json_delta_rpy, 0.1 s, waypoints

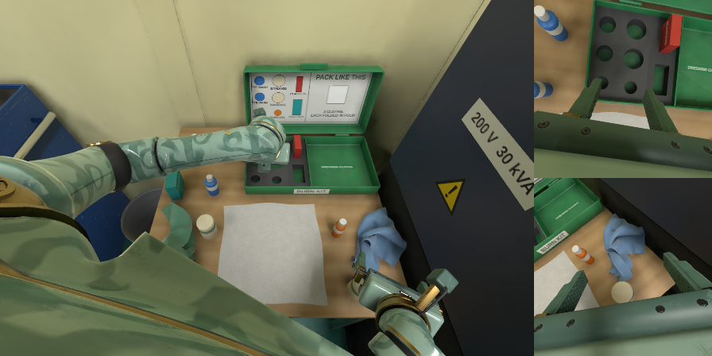R 336 -121 158, 74 -1 -67, -1 -100 0, 110. L 486 242 140, 44 19 -88, 39 -92 0, 61. Base. Head 29 54. Camera 105 35 663, 51 28 -81, 48 -88 0

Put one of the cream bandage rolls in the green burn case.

{"right": {"position": {"x": -0.3, "y": 0.1, "z": -0.5}, "rotation": {"roll": 0.0, "pitch": -0.2, "yaw": 0.0}}, "left": {"position": {"x": -78.1, "y": 21.2, "z": -3.4}, "rotation": {"roll": 0.0, "pitch": 0.6, "yaw": -0.5}, "grip": 0.62}, "base": {"forward": 0.2, "left": 0.0, "turn_left": 0.0}, "head": {"pan": -0.2, "tilt": 0.0}}
